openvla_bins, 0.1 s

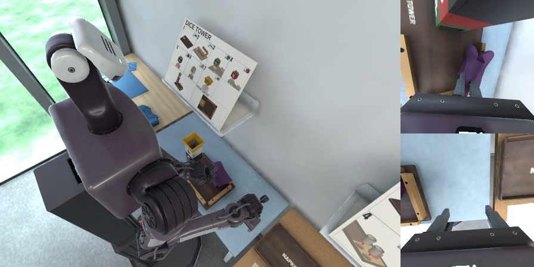R 186 383 928, 1 59 81, 61 63 -47, 82. L 65 219 1083, 38 30 88, 69 -72 -5, 9. Base. Camera 1089, -1 -59 -80

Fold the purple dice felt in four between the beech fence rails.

128 128 128 128 128 128 190 121 136 130 129 131 126 11 128 128 128
